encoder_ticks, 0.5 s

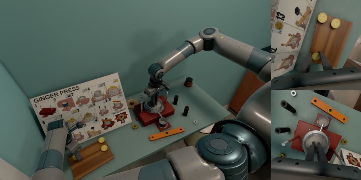R joints 93 9 -109 96 -89 72 -96, 557 41 89, 0 0 -100, -5 100 0, 12. L joints 66 70 -81 86 -97 75 -53, 558 575 25, 0 0 -100, -94 -35 0, 36. Torso joints 870. Base. Camera 52 491 841, 62 -39 -68, -56 -83 -4
3107,2154,813,3145,1031,2862,950,12,2797,2846,1124,3025,940,2906,1442,36,870,0,0,2048

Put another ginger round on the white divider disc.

3110,2156,815,3147,1035,2865,950,23,2855,2862,1154,3097,951,2998,1491,34,870,0,0,2048
